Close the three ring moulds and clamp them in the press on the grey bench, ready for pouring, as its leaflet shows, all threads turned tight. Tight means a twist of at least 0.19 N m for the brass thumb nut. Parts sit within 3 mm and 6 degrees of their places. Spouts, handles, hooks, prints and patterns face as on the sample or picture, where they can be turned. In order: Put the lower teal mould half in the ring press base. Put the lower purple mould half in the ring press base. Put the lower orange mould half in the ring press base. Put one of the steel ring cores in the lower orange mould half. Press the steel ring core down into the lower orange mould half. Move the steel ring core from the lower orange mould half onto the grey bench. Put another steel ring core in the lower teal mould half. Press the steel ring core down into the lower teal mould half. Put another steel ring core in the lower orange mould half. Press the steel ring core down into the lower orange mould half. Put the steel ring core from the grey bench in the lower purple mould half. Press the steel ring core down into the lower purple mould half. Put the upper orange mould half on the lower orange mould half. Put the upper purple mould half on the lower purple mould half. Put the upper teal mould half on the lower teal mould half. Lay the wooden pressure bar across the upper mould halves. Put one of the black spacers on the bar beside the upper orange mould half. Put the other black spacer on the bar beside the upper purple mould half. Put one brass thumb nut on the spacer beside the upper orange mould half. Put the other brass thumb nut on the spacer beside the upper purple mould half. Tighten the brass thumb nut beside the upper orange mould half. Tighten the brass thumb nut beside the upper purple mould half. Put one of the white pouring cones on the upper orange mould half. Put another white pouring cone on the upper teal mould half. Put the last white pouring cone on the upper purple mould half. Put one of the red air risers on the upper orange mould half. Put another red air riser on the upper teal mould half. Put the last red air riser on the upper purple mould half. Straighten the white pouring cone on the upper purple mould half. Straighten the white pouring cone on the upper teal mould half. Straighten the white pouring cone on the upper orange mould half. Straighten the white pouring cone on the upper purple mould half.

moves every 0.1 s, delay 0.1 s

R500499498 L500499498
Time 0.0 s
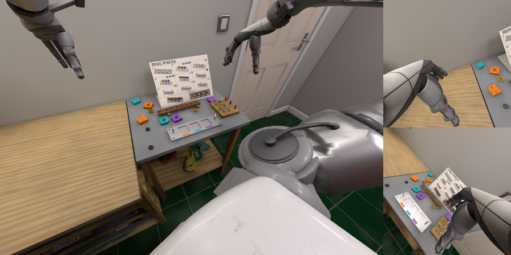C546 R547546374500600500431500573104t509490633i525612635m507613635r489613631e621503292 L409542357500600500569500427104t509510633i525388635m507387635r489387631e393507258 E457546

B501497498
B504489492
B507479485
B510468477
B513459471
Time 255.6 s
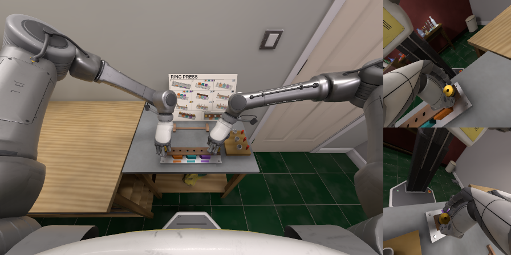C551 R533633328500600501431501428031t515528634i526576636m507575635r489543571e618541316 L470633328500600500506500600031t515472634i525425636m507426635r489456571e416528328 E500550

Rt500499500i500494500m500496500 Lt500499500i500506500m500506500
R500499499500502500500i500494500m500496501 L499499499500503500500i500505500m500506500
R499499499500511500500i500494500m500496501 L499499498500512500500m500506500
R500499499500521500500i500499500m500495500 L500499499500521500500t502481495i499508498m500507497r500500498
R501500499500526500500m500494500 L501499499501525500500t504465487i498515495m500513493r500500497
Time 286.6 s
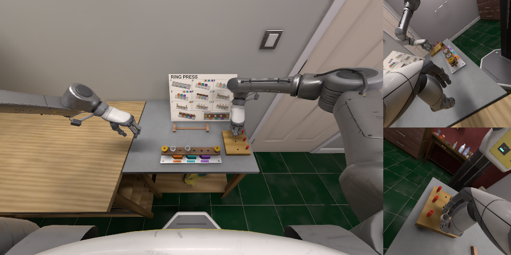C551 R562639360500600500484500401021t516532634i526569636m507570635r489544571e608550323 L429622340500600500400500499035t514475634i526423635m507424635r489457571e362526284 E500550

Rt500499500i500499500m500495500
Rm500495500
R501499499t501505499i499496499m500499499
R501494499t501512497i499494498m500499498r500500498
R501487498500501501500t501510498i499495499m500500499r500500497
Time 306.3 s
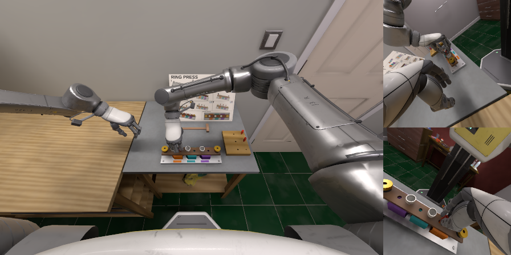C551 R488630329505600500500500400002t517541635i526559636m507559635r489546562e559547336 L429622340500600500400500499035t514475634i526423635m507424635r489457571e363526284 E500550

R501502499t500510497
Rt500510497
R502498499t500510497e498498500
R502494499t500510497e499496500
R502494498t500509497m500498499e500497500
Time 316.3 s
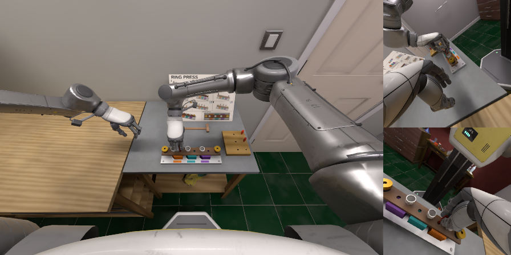C551 R489629329500600493500493400002t517541635i526559635m506559636r489546561e562549335 L429622340500600500400500499035t514475634i526423635m507424635r489457571e363526284 E500550

R501504499t499510496
R501504499t499510496
Rt499510497
Rt499510497m500498500
Rt499511497
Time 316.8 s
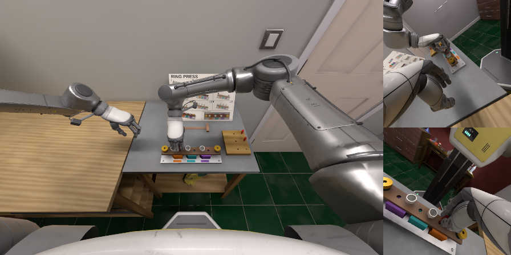C551 R489629329500600493500493400002t517541634i526559635m506558635r489546561e562548336 L429621340500600500400500499035t514475634i526423635m507424635r489457571e363525284 E500550

Rt499511497
Rt499511497
R501499499t499511497m500498499
R501495499t499511497
R501495500t499511497
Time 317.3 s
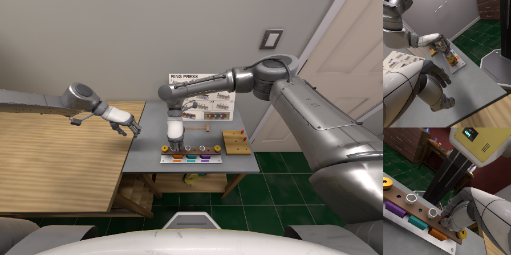C551 R489629329500600493500493400002t517541635i526559635m506558635r489546561e562548336 L429622340500600500400500499035t514475634i526423635m507424635r489457571e363525284 E500550

R501497501t499511497
R501500501t499511496
R501503500t499511496
R501504499t498510496
R501504499t498510496
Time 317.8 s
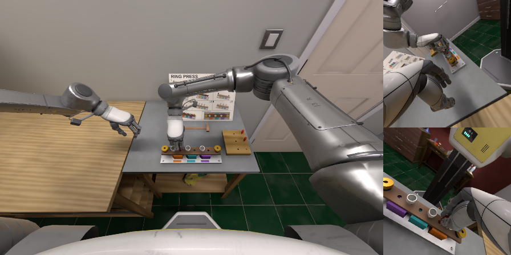C551 R489629329500600493500493400002t517541635i526559635m506559635r489546561e562548336 L429621340500600500400500499035t514475634i526423635m507424635r489457571e363525284 E500550

R501503499t498510497
Rt498511497
Rt498511497
Rt498511496
Rt498511496
R501498498t498511496
R501494498t498511496
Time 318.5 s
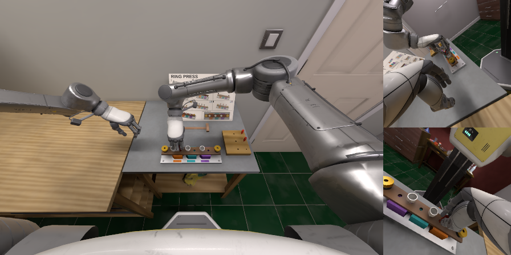C551 R489630329500600493500493400002t517541634i526559635m506558635r489546561e562549336 L429621340500600500400500499035t514475634i526423635m507424635r489457571e363525284 E500550

R500494498t498511497
R500496497t498511497
R500500497t498511497
R501503498t498511497
R501504499t498511496
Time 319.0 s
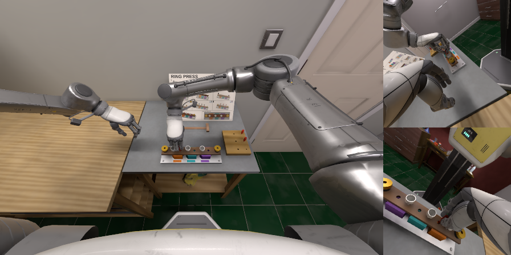C551 R488628329500600493500493400002t517541635i526559635m506559635r489546561e562548336 L429621340500600500400500499035t514475634i526423635m507424635r489457571e363525284 E500550

R501504499t498511496
R501504499t498511496m500497499
Rt498510497
Rt498510496
Rt498510497
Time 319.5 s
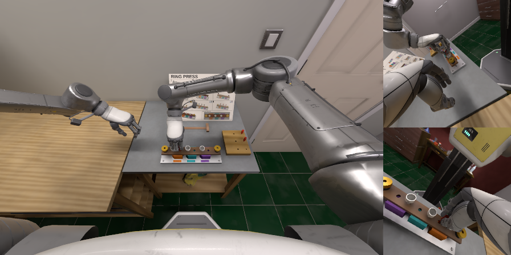C551 R488629329500600493500493400001t517541634i526559635m507558635r489546561e562549336 L429621340500600500400500499035t514475634i526423635m507424635r489457571e363525284 E500550

Rt498511496m500498499
R502500499t498511497
R502496499t498511497e498496500
R502493499t498511496
R501490499t498511496
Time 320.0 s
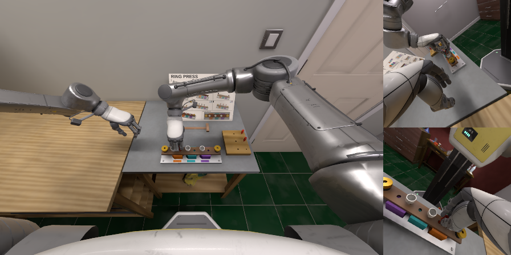C551 R489629329500600493500493400002t517541635i526559635m507559635r489546561e562548336 L429622340500600500400500499035t514475634i526423635m507424635r489457571e363526284 E500550

R501486499t498511496
R501482499t498511497
R501486499t498511497
Rt498511497
Rt498511496
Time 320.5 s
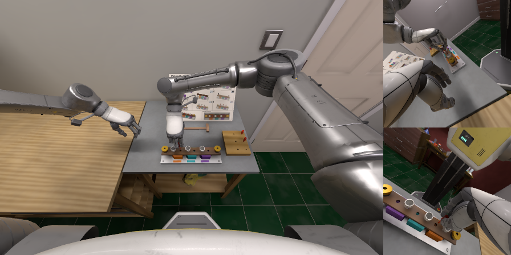C551 R489623329500600493500493400002t517541635i526559635m507559635r489546561e563545336 L429622340500600500400500499035t514475634i526423635m507424635r489457571e363526284 E500550

R501499499t498511496
Rt498511496
R501503498502499500500t498511497m500497499
R501508497503499500500t498511497
R501509497504500499500t498511497e495498500
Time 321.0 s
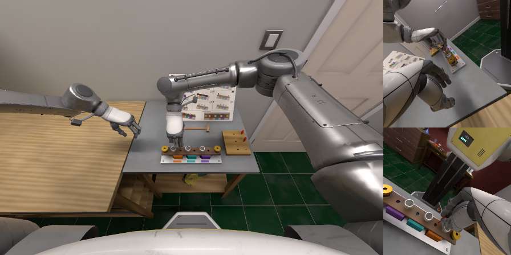C551 R489623329500600494501494400002t517541634i526559635m507559635r489546561e563545335 L429622340500600500400500499035t514475634i526423635m507424635r489457571e363526284 E500550

R501509498505501499500t498511496e496497500
R500508498504500500500t498511496
R501507498t498511496
R501506499t498511496
R501505500t498511496
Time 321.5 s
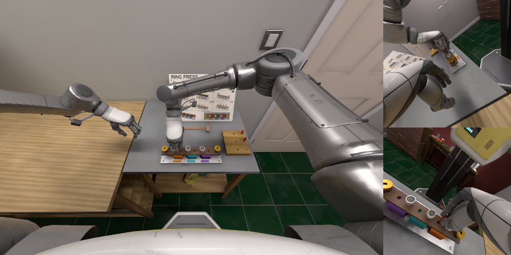C551 R489628328501600500501500400002t517541635i526559635m507559635r489546561e562545336 L429622340500600500400500499035t514475634i526423635m507424635r489457571e363526284 E500550

R501504499t498511496
R501504499t498511496
R502504499t498511497
R502503499t498510497
Rt498510497
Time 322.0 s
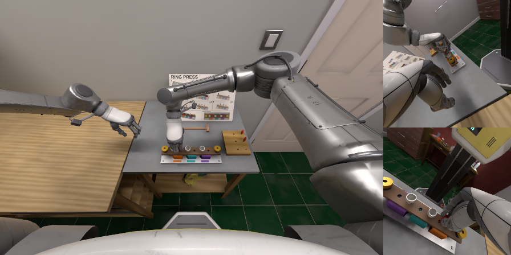C551 R489630329500600500501500400001t517541634i526559635m507558635r489546561e562546336 L429622340500600500400500499035t514475634i526423635m507424635r489457571e363526284 E500550

Rt498511497
Rt498511497
R501499499t498511497
R501495499t498511496
R502495499t498511496
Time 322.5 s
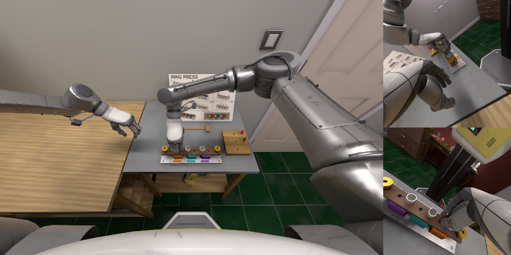C551 R489630329500600500501500400002t517541635i526559635m507559635r489546561e562546336 L429622340500600500400500499035t514475634i526423635m507424635r489457571e363526284 E500550

Rt498511496
R502500499t498511496
R502503499t498511496
R501504499t498511496
R501504499t498511496
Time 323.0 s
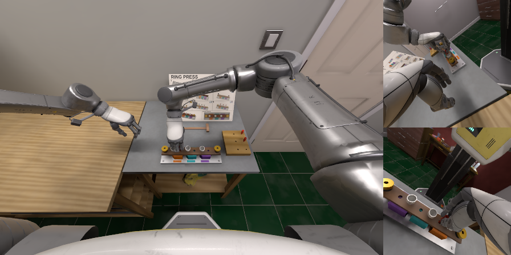C551 R489629329500600500501500400002t517541634i526559635m507559635r489546561e562546336 L429622340500600500400500499035t514475634i526423635m507424635r489457571e363526284 E500550

Rt498511497
R501503499t498511497
Rt498511497
Rt498511496
Rt498511496
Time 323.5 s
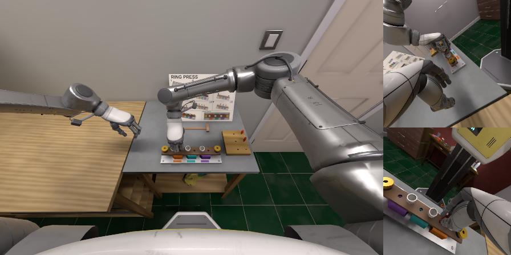C551 R489630329500600500501500400002t517541635i526559635m507558635r489546561e562547336 L429622340500600500400500499035t514475634i526423635m507424635r489457571e363526284 E500550

R502499498t498511496
R502495498t498511497
R500495499t498511497
R498497500t498511497
R499500500t498511496e493499501
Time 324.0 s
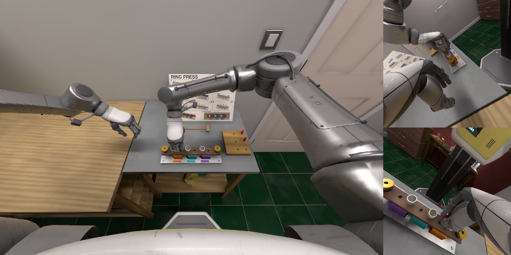C551 R489629328500600500501500400002t517541635i526559635m507559635r489546561e562546335 L429622340500600500400500499035t514475634i526423635m507424635r489457571e363526284 E500550

R500502499t498511496
R501504499t498511496
R502504499t498511496
R502503499t498511497
Rt498511497
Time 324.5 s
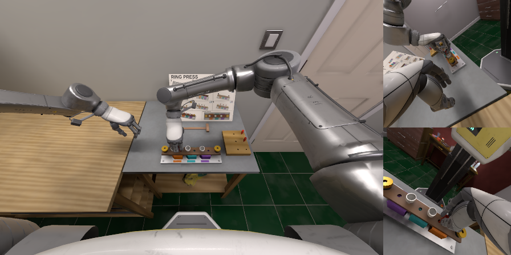C551 R488630329500600500501500400002t517541634i526559635m507558635r489546561e561546336 L429622340500600500400500499035t514475634i526423635m507424635r489457571e363526284 E500550

R501503499t498511497
Rt498511496
Rt498511496
R502500499t498511496
R502496499t498511497
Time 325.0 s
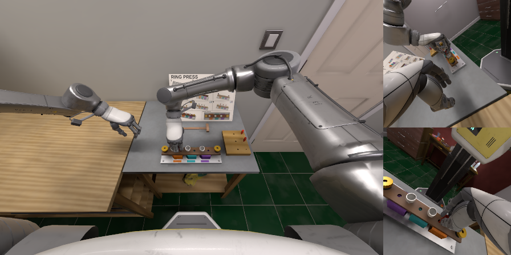C551 R488630329500600500501500400001t517541634i526559635m507558635r489546561e561546336 L429622340500600500400500499035t514475634i526423635m507424635r489457571e363526284 E500550

R502495498t498511497
Rt498511496
R502500497t498511496
R502503498t498511496
R501504499t498511496
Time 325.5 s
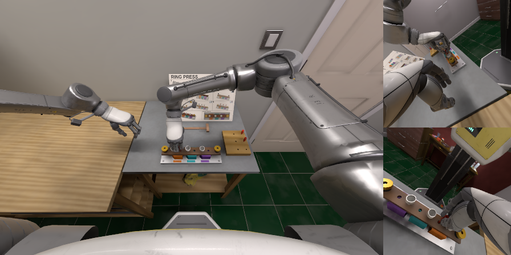C551 R489629328500600500501500400002t517541634i526559635m507559635r489546561e562545336 L429622340500600500400500499035t514475634i526423635m507424635r489457571e363526284 E500550

R501504499t498511496
R501503499t498511496
Rt498511497
Rt498511497
Rt498511497
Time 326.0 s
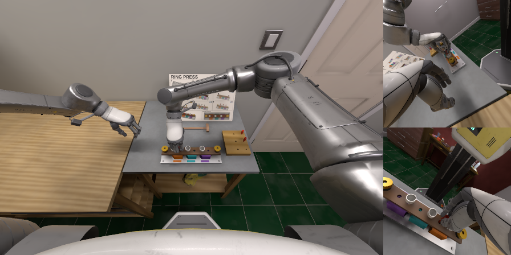C551 R489630328500600500501500400002t517541634i526559635m507558635r489546561e562546336 L429622340500600500400500499035t514475634i526423635m507424635r489457571e363526284 E500550

Rt498511497i498493498
R502499499t498511496
R502495499t498511496
R501495500t498511496
R500497501t498508498i498494498m500498499
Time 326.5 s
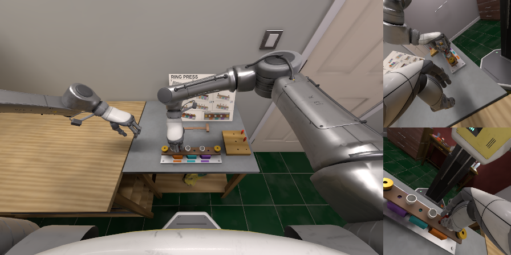C551 R489629328500600500501500400002t517541634i526559636m507559635r489546561e562546336 L429622340500600500400500499035t514475634i526423635m507424635r489457571e363526284 E500550

R500500500t498508498
R501503499t498508498r500500501
R501504499t498508497
R501504499t498508497
R501504499t498509497
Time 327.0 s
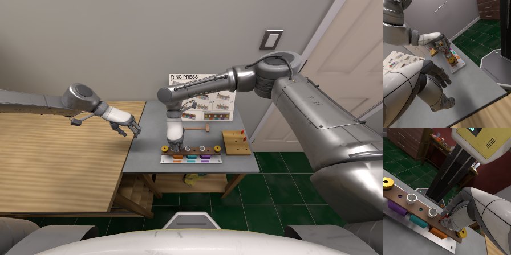C551 R489629329500600500501500400002t517541635i526560636m507559635r489546561e562546336 L429622340500600500400500499035t514475634i526423635m507424635r489457571e363526284 E500550

Rt498510497i498493498m500498499
Rt498511496i498493497m500497499r500500499
Rt498511496
Rt498511496
R502499499t498511497
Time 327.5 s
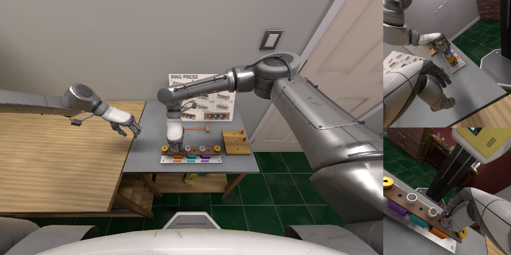C551 R489630329500600500501500400002t517541634i526559636m507558635r489546561e562547336 L429622340500600500400500499035t514475634i526423635m507424635r489457571e363526284 E500550

R502495499t498511497e498497501
R500495498t498511497e497496500
Rt498508497i499494498m500499499
R500500497t498508497
R501502498t498508497r500500501
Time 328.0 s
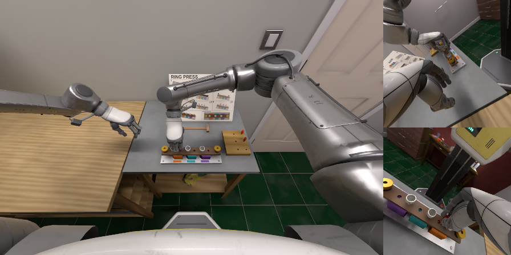C551 R489629328500600500501500400002t517541635i526560636m507559635r489546561e562545335 L429622340500600500400500499035t514475634i526423635m507424635r489457571e363526284 E500550

R501504499t498508497m500498499
R501504500t498508497
R501503499t498508498
Rt498509498i498493498
Rt498510497m500497500r500500499
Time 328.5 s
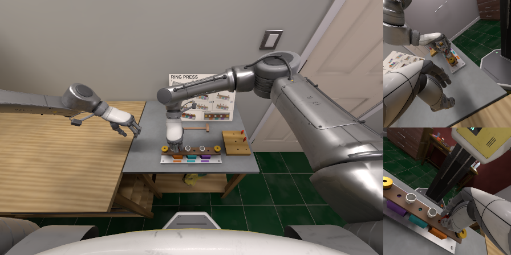C551 R488630328500600500501500400002t517541634i526559636m507559635r489546561e561546336 L429622340500600500400500499035t514475634i526423635m507424635r489457571e363526284 E500550

Rt498511496m500497499
Rt498511496i498493497
R502499499t498511496
R502495500t498511496
R502492500t498509497i498493498m500498500
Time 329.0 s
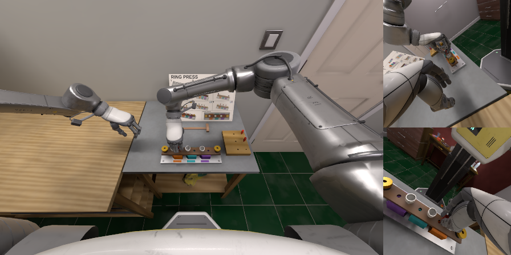C551 R488630328500600500501500400002t517541634i526559636m507558635r489546561e562546336 L429622340500600500400500499035t514475634i526423635m507424635r489457571e363526284 E500550

R501490499t498508498i498494498m500499500
R501486498t498508498r500500501
R501482499t498508498e498488500
R501486499t498508497i499494498e497490500
Rt498508497e498498500
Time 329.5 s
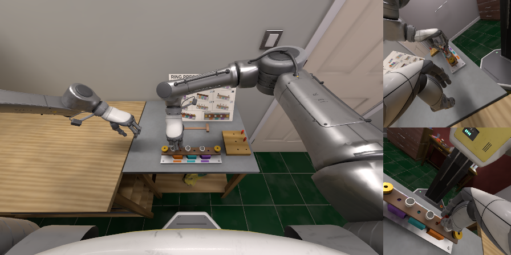C551 R489624329500600500501500400002t517541635i525560636m507559635r489546561e563542335 L429622340500600500400500499035t514475634i526423635m507424635r489457571e363526284 E500550

Rt498508497
Rt498508498m500498499
Rt498508498
R501503499498500500500t498508498
R501507500496500500500t498508497
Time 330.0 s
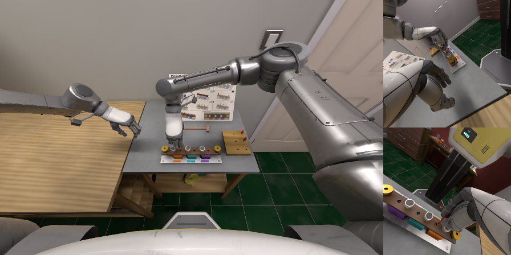C551 R489622328500600500501500400002t517541635i526559636m507559635r489546561e563541335 L429622340500600500400500499035t514475634i526423635m507424635r489457571e363526284 E500550

R501510501494500500500t498508497
R501511501494500500500t498508497
R501509500t498508498
R501508499t498508498
R501506499500500500500t498508498
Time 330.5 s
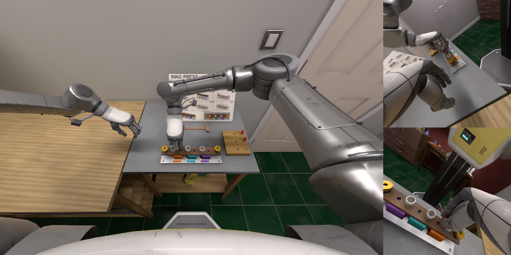C551 R489627329501600491501491400002t517541634i526560636m507559635r489546561e561548335 L429622340500600500400500499035t514475634i526423635m507424635r489457571e363526284 E500550

R501504499t498508497
R501504499t498508497
R501504499t498508497
R502503499t498508498i498493498
Rt498509497
